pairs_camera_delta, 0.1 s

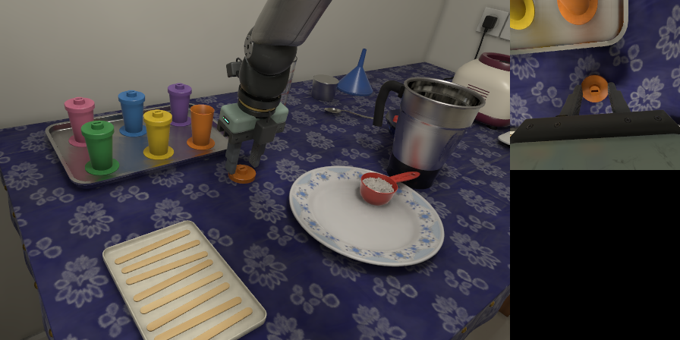R -22 -13 702, -20 75 63, 80 -24 54, 42. Base. Camera 400, 12 -83 -54

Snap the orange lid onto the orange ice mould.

position x=-1 y=+4 z=+3 rotation rx=+0.2 ry=+0.0 rz=+0.1
